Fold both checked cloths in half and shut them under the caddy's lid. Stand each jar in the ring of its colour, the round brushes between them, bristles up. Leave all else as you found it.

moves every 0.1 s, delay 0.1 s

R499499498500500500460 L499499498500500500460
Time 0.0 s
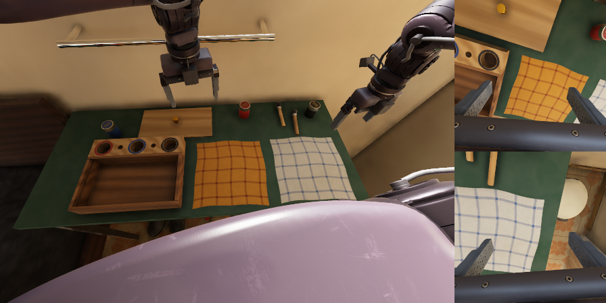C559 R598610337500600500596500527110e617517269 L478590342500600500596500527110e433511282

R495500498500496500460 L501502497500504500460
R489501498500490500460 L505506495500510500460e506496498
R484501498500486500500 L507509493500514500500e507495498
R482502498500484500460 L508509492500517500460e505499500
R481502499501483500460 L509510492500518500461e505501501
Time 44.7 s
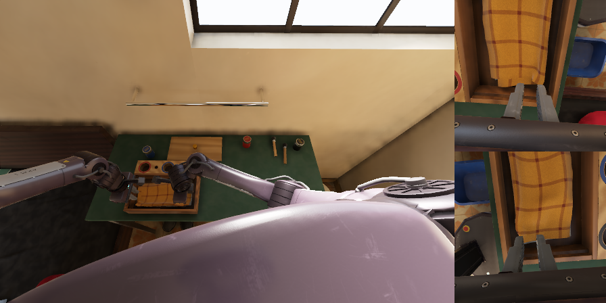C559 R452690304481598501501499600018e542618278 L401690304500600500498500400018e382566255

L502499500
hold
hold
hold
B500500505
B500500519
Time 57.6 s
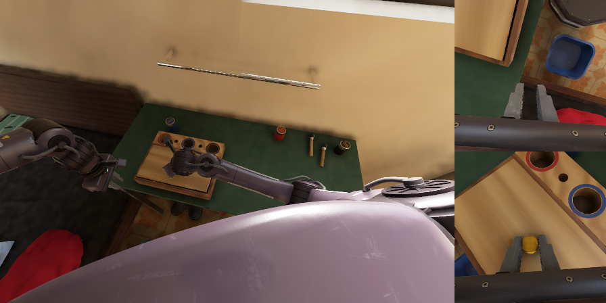C559 R449665329463584540575501566023e555619278 L401655304500600500498500400018e375550245

R502504498503500501500
R502503499503500501500
R502501499
hold
hold
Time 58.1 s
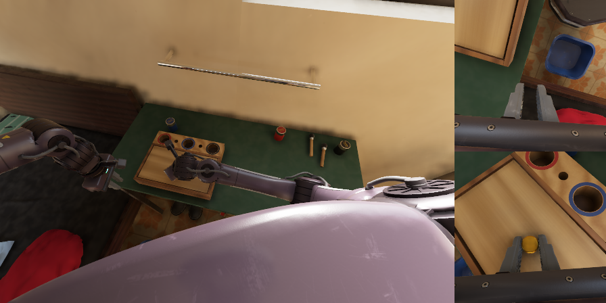C559 R449667329462582543575499566023e557617281 L401655304500600500498500400018e375550245

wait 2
R501499499500500500540
R501499499500500500540
R501499499500500500540
R501499499500500500540
R501500499500500500529
hold
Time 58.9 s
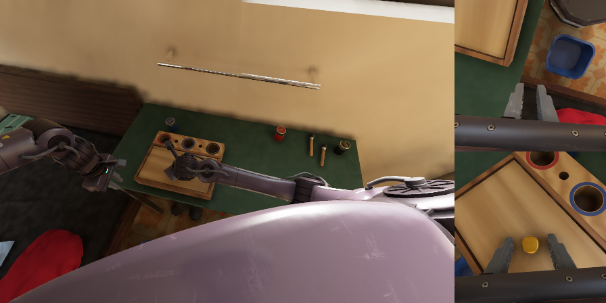C559 R449667328462582543575500566057e557617281 L401655304500600500499500400018e375550245

hold
hold
R503493498
R505484496
R512477495500501500500
R522474498500503500500
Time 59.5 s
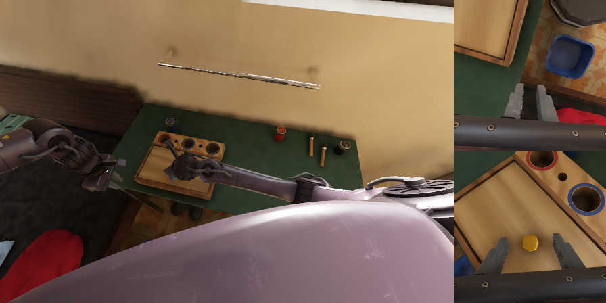C559 R450664327462582543575500566064e558618280 L401655304500600500498500400018e375550245

R535480504500506500500e523499494
R546491512500509500500
R552499517500511500500
R553502518500511500500
R552502517500511500500
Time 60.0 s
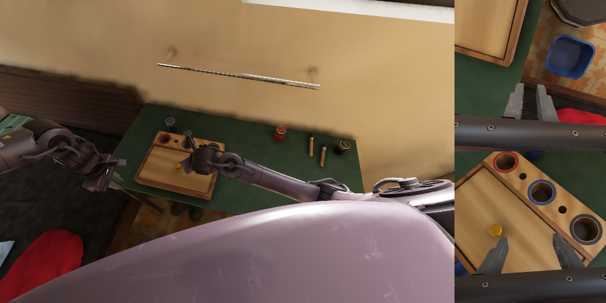C559 R469656332468582547583500556064e572617275 L401655304500600500498500400018e375550245

R552502517501511500500
R553501517501511500500
R553501518500511500500
R553502517500512500500
R553502517500511500500e518494484
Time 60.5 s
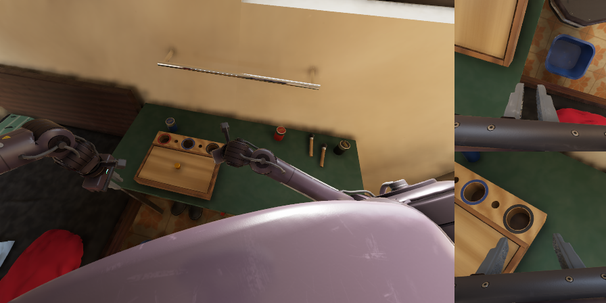C559 R498657341478582553593500538064e587615265 L401655304500600500499500400018e375550245

R553501517500511500500e515495485
R553501517500511500500e511496484
R553501517500511500500e508497485
R553502517500512500500e506497487
R552502517501512500500e504498489
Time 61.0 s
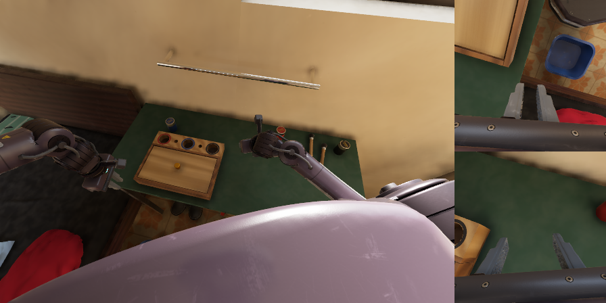C559 R527658351490582556598500517064e595611256 L401655304500600500498500400018e375550245

R552501517501511499500e502499491
R552501516500510499500e501500495
R549501515500510500500e501500498
R541501512500509500500
R530501508500507500500
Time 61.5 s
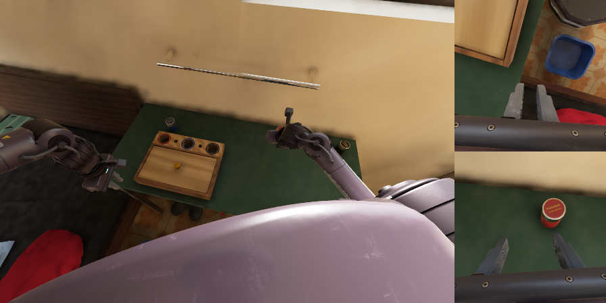C559 R555659361502582558600500497064e597611251 L401655304500600500498500400018e375550245

R517500505500504500500
R506499501
R501498500
hold
hold
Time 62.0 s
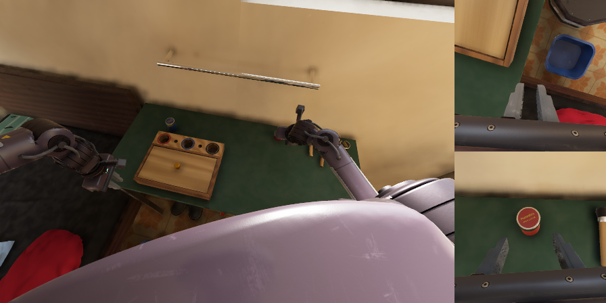C559 R564659363506582557600500490064e597611250 L401655304500600500498500400018e375550245

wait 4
R500504504
R500510510
R501516515
R501518519
R501516518
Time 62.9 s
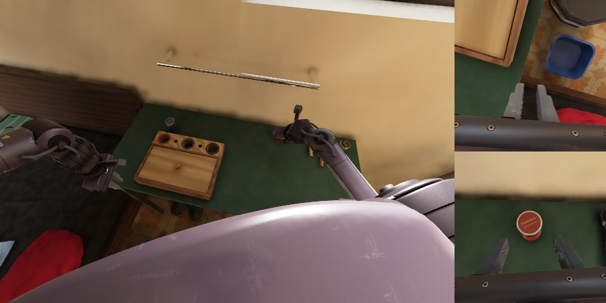C559 R564664368506582557600500490064e596611254 L401655304500600500499500400018e375550245

R502512515
R502509510
R501506507
R500503503
R500500501
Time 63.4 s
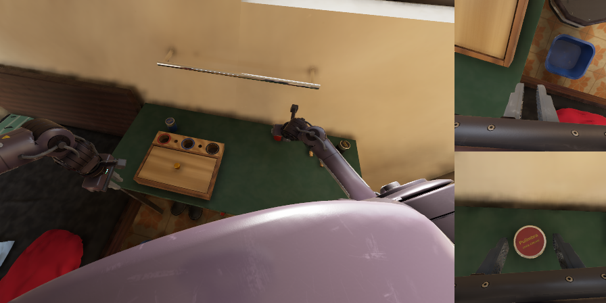C559 R565671375506582557600500490064e594612261 L401655304500600500499500400018e375550245

hold
hold
R500499499500501500460
R500500499500501500460
R500499499500500500460
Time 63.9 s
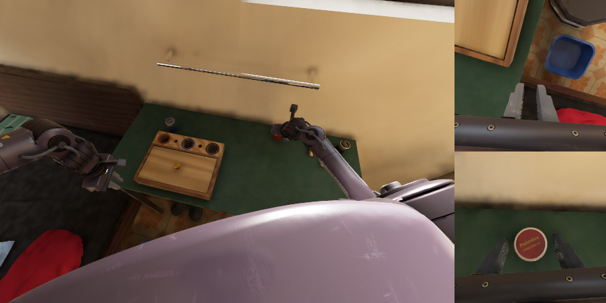C559 R565671376506582557599500489064e593612262 L401655304500600500499500400018e374550245

R501499499500500500460
R501499499500500500460
R501499499500500500490
R500498499500500500490
R500490499500500500490
R500478499
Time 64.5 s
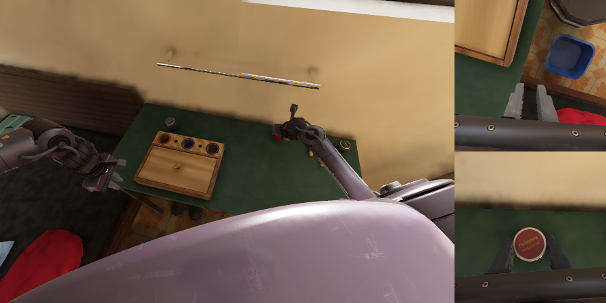C559 R565670376506582557599500490043e593612262 L401655304500600500498500400018e374550245

R499466498e499500502
R495459498501499500500
R479464498501496500500
R461477497500492500500
R449489496500490500500
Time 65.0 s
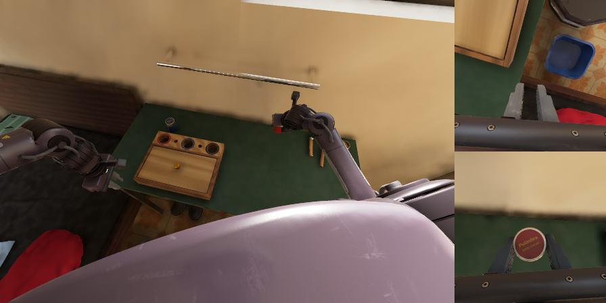C559 R558653375503582558600500494043e591613262 L401655304500600500499500400018e374550245

R445496496500490500500
R444499495500489500500
R445500495500489500500
R445500495500489500500
R445500495500489501500
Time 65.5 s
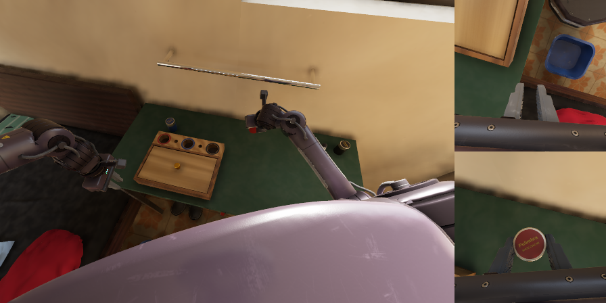C559 R528652373492582557599499514043e583616269 L401655304500600500498500400018e375550245

R445500494501489501500
R445500494501489500500e482498521
R445500495500489500500e478497522
R445500495500489501500
R445500494500489501500
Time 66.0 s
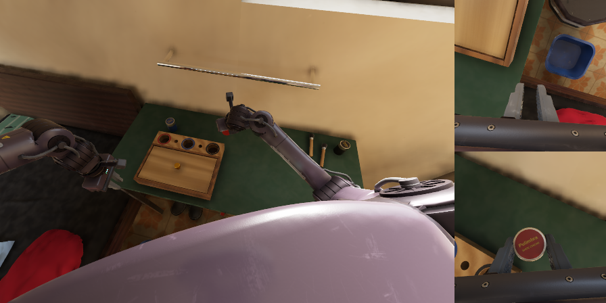C559 R497653371481582554594500534043e573616279 L401655304500600500499500400018e375550245

R446500494500489500500
R446499494500489500500
R446499494500490501500
R446499494500490501500
R446500494500489500500
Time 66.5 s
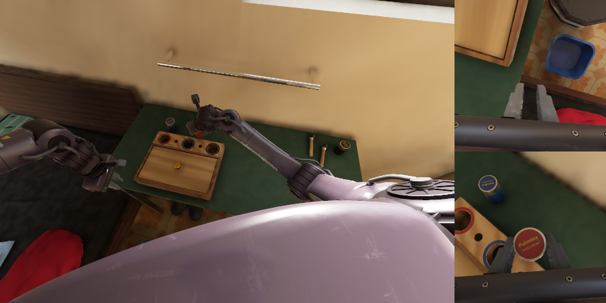C559 R466654369470582549585500553043e557614288 L401656304500600500498500400018e375550245

R446500494500489500500
R447499494501489500500
R449499494501490501500
R453499494500491501500
R464499495500492500500
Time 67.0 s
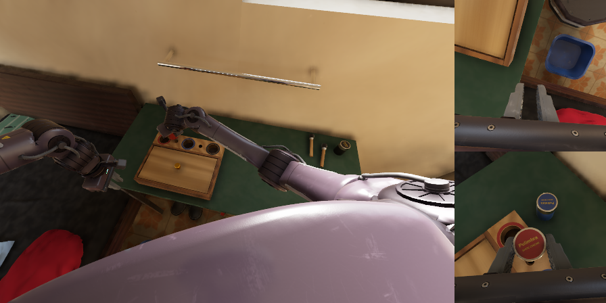C559 R436655366461582542573499569043e536606295 L402656304500600500499500400018e375550245

R477498496500495500500
R491499498500498501500
R499498499
hold
hold
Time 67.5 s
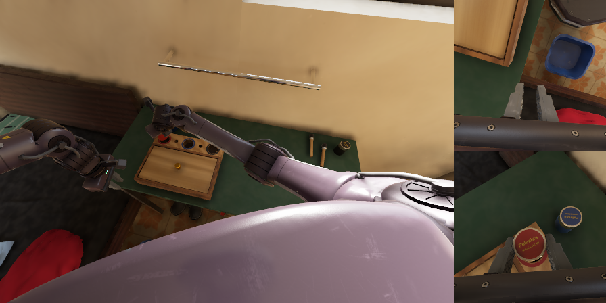C559 R427655365458582539568500573043e526601296 L402655304500600500498500400018e375550245

hold
hold
hold
R503498499
hold
R502499499
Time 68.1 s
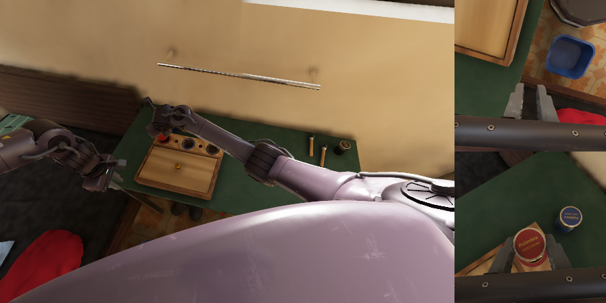C559 R427655365458582539568500573043e527601296 L402656304500600500498500400018e375550245

hold
hold
R502500498499500500500
R502502496
R502503497
R502504498500500500500
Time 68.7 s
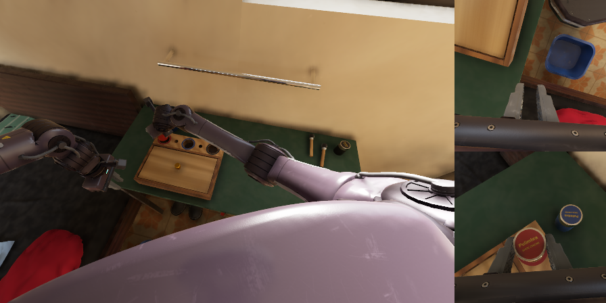C559 R428655365458582539568500573043e527601296 L402656304500600500498500400018e375550245

R502505499
R502506499
R502509499
R501512499
R501513499
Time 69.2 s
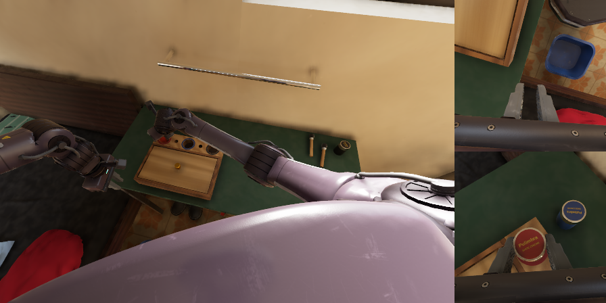C559 R428660364458582538568500573043e526601295 L402656304500600500499500400018e375550245

R502511499500500500500
hold
R502500499
hold
hold
R501499499500500500521 L501499499500500500540
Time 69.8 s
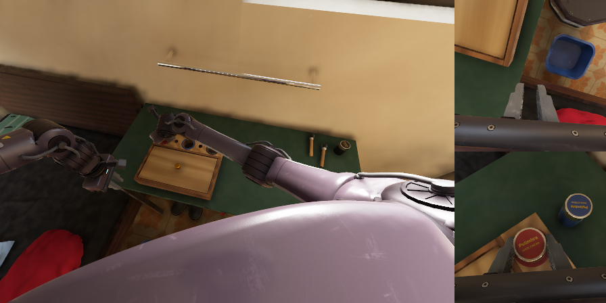C559 R428665365458583538568500573043e525601295 L402655304500600500498500400018e375550245

L501499499500500500540
L501499499500500500540
L501499499500500500540
L501499499500500500540
R502499499 L501499499500500500533
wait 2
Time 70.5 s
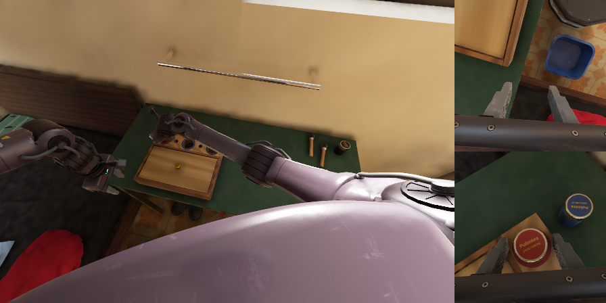C559 R428665365458583538568500573064e525601295 L402656304500600500498500400058e375550245

hold
hold
R503493497e501497504 L504498504501497500500
R505483495e507500504 L508497513503491498500
R509473494e512506502 L511495520504487496500
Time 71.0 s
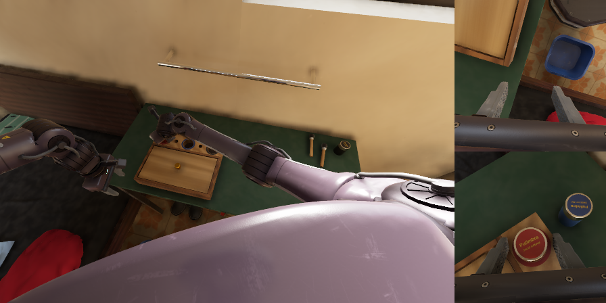C559 R428664364459583538568500573064e526601296 L402655305500600500500500400064e376550245

R516466492500501500500e516510499 L513495523505485496500
R527470492500505500500 L514495526506484496500
R543484494500511500500 L513496526505483495500
R555497496500514500500 L513496525505483495500
R558501498500515500500 L513496525506484495500
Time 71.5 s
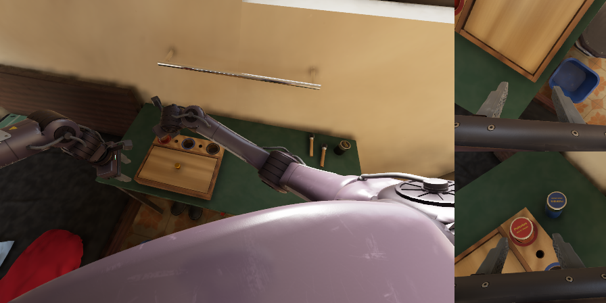C559 R440650361462582542574500567064e538608293 L408653318507599510529508405064e377552249

R559503498500515500500 L513498526506484495500
R558504497500516500500 L512499526505483495500
R558503497500516499500 L513499525505483495500
R558503497500515499500 L512499525506483496500
R558503497500515500500 L512499525506484496500
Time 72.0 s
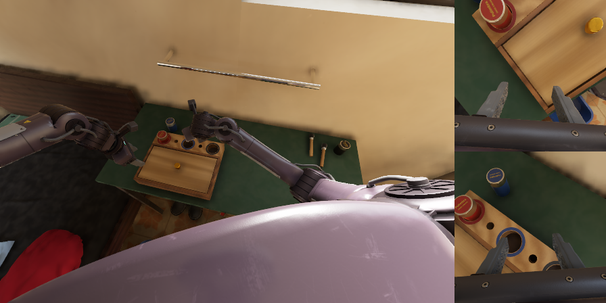C559 R471651359475582551590500543064e560616284 L415653332511597523559512420064e379556253

R559503497500516500500e535499485 L512500526506484495500e509506513
R559503497500516500500e534497485 L513501526505484495500
R558503497500515500500e531496483 L512501526505483495500
R557503496500515500500 L511502525506483495500
R557502496500515500500 L511502524506484496500
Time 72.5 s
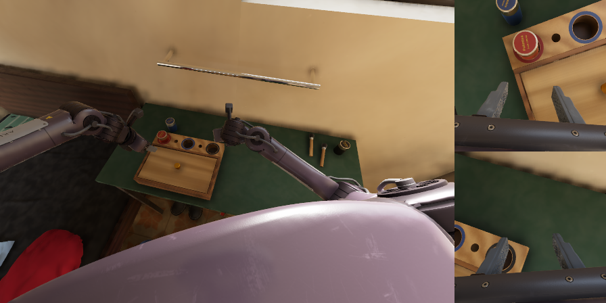C559 R503653358491582556599500516064e580615274 L421653347510593536582512444064e383560260

R557502496500515499500 L511503525505484496500
R558503496500515499500 L511503526505483495500
R557503496500515500500 L511504525506483495500
R557502495500516500500 L510504524506484495500
R557502495500516499500 L510505524506484496500
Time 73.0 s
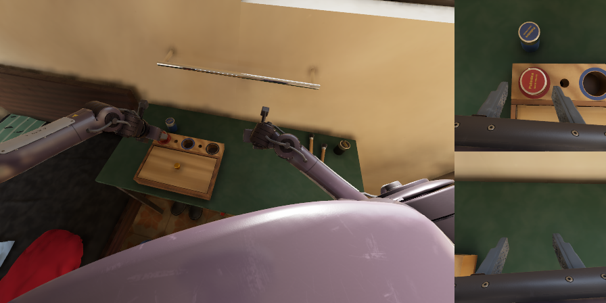C559 R534655356507583556599500487064e593612260 L427656362505588548596508474064e390567266

R557502495500515499500 L510506525506484496500
R557502495501515500500e509495480 L509506523505485495500
R557502495501515500500e506495482 L508505519504487496500e520509514
R557502495500515499500 L505503512503491498500
R556503494500515499500 L502500505502496499500
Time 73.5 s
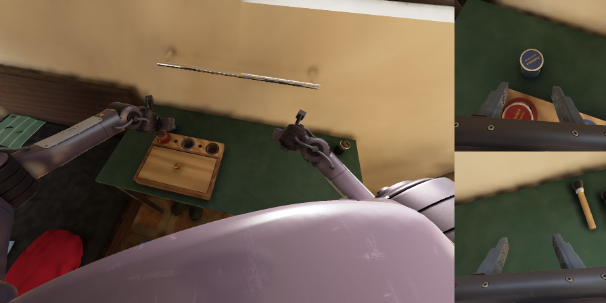C559 R566656353523582552591500459064e599609246 L432659375497583556600501504064e399573273

R555502494500516500500
R555501494500516500500
R555502494500515499500
R556502494500515499500
R555502494500515499500
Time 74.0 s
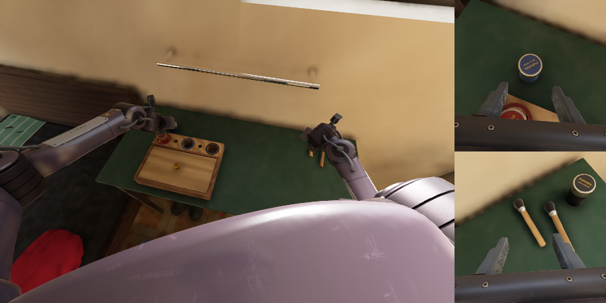C559 R597658351537582543575500434064e595611239 L432660377496582557600500507064e401574274

R552501494500514500500e501501506
R544500495500512500500e502500507
R532500496500509499500e501500506
R518500497500505499500e502499505
L499500498
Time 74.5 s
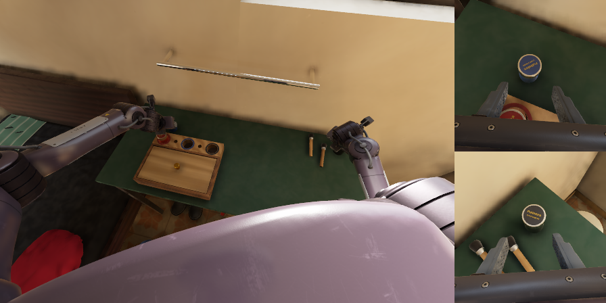C559 R623660348546582533558500418064e594612240 L432660377496582557600500507064e400574274

R500498499
hold
hold
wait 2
R498498498 L499499499
L498499499
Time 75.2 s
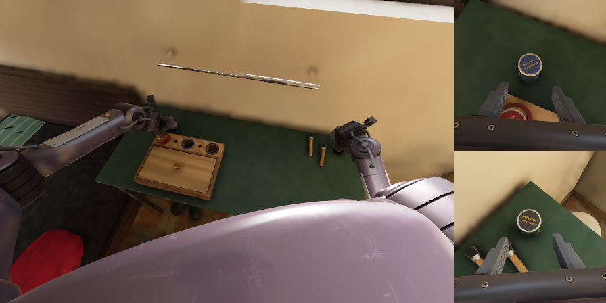C559 R624660348547582532556500417064e594612240 L432660376496582557600500507064e400574274

hold
R499499499
hold
L500500500
L499504504
L499508510
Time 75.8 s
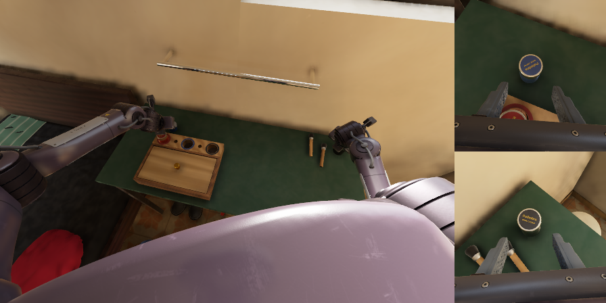C559 R624660348547582532556500417064e594612240 L432660377496582557600500507064e401574274

L497513516
L498517519
L498517518
L498513516
L498509512
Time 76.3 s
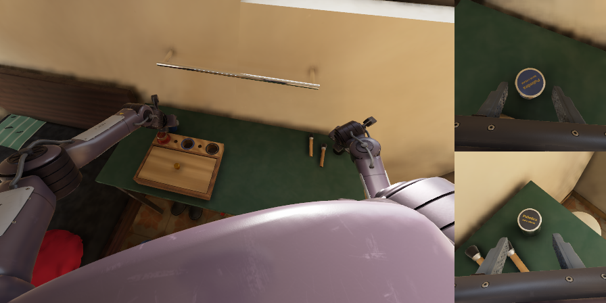C559 R624660348547582532556499417064e594612240 L431668387496582557600500507064e413578280

L499507507
L499503502
hold
hold
hold
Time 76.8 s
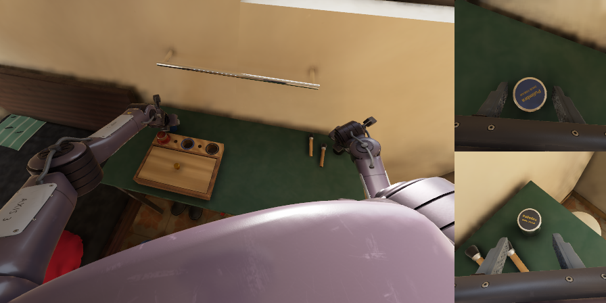C559 R624660348547582532556500417064e594612240 L430671390496582557600500507064e422580283

hold
hold
L500498497
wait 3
L500499498500500500460
L500499498500500500460
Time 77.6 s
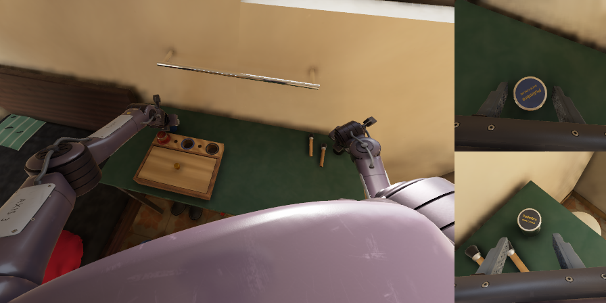C559 R624660348547582532556500417064e594612240 L430671390496582557600500507064e421580283

L499499498500500500460
L499498498
L500498498500500500460
L500498498500500500460
L500498498501500500490
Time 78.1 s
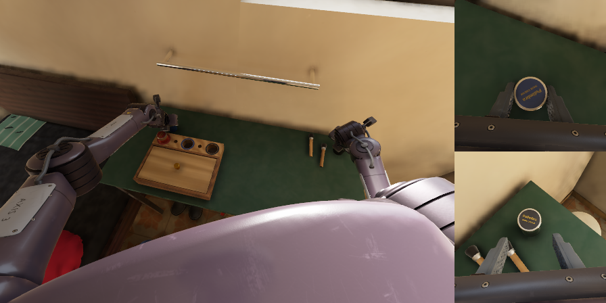C559 R624660348547582532556500417064e594612240 L430671390496582557600500507043e421580283

L499498498501500500490
L499494498500500500490
L499486498
L499476498
L499468497e483483500
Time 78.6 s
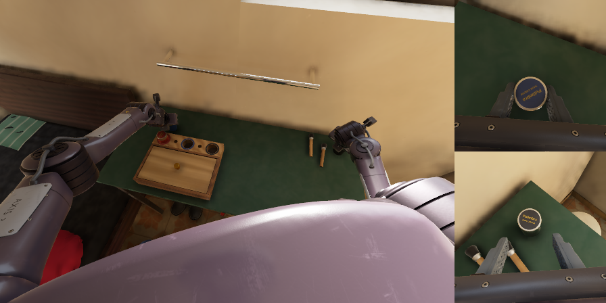C559 R624660348547582532556499417064e594612240 L431669390496582557600500507043e419579283

L504465492e480481498
L512466483500502499500
L520476474500504499500
L525490467500505500500
L530501462500505500500
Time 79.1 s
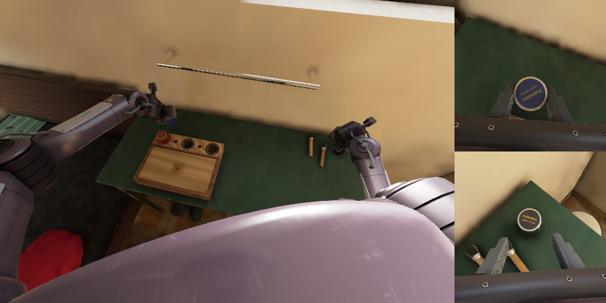C559 R624660348547582532556499417064e594612240 L435653384498582557600500504043e405571279

L531504461500505500500e488503490
L529503463500505500500e490501492
L526502466500505500500e493502493
L521502471500504499500e495503494
L515502479500503499500
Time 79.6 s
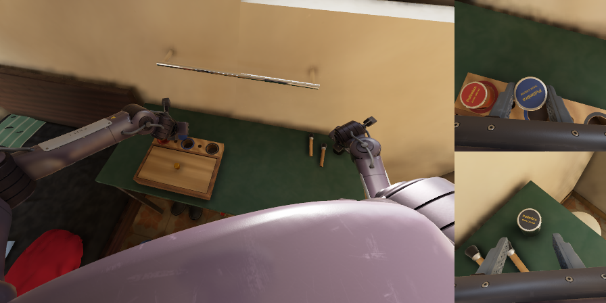C559 R624660348547582532556500417064e594612240 L451654364503582557600501495043e397572272

L509501488
L504499495
hold
hold
hold
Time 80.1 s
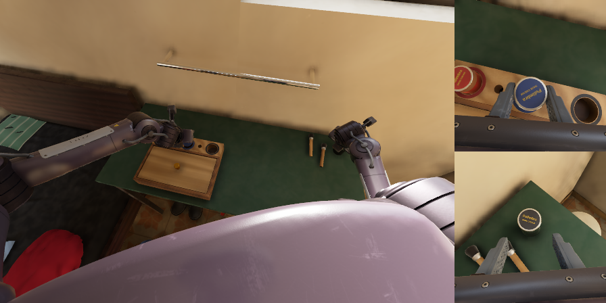C559 R624660348547582532556499417064e594612240 L456655358505582557600500492043e396573271

hold
L499499499
hold
hold
L499499499
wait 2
R503504502501501500500 L499504499
R508510505 L499508500499500500500
R512515508 L500509499
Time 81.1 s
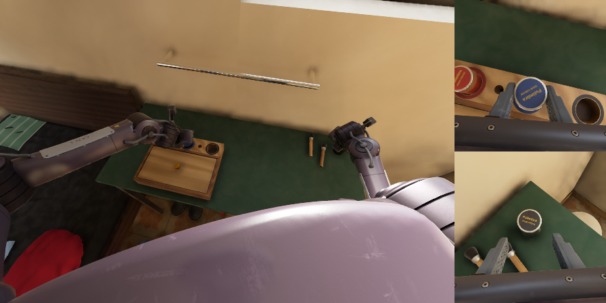C559 R625661349548582532556500417064e595611241 L456656359505582557600500492043e397574271

R514518509 L500507499
R514516509 L499510498
R512512507 L499512498
R509508505 L499513498
R506506503 L499512499
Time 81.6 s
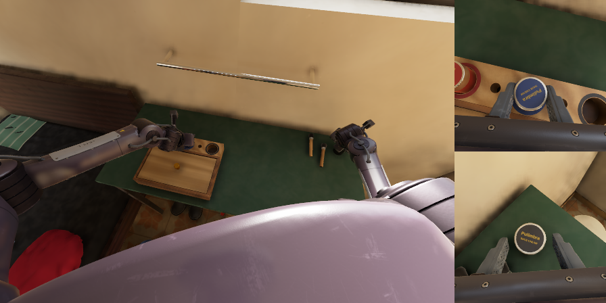C559 R633670354548582532555500417064e597610247 L456662358505583556600500492043e398576271

R503502502 L499507498
R501500500
hold
hold
R499498499500500500460 L499500499500500500521
R499498499500500500460
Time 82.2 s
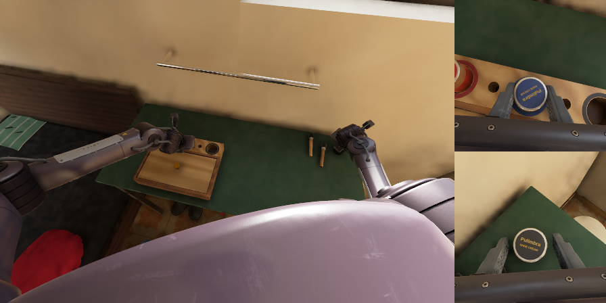C559 R634672355548582532556500417064e597610249 L456665359505582557600500492043e399578271

R499498499500500500460
R500499499500500500460 L500500499
R500499499501500500460
R500499498501500500490
R499497499500500500490 L499497498
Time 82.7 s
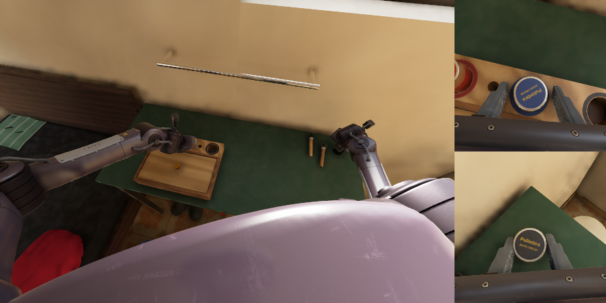C559 R634671355547582532556500417043e597610249 L456665359505582556600500492064e399578271

R499489499500500500490 L499489496e497493501
R499478499 L498479493
R499466498 L497470488
R494459498500499499500 L492466483500498500500
R478464498500494499500 L478474477500494500500
